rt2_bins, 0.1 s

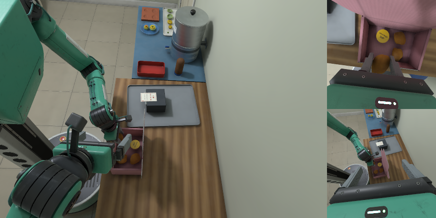R 441 -247 560, 21 72 -66, 98 -12 18, 110. L 424 -42 118, 28 1 -96, -2 -100 -1, 43. Base. Camera 540 -466 1043, 8 54 -84, 100 -1 9

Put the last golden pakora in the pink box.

0 128 128 128 128 128 128 0 132 129 122 128 128 130 163 128 128 128
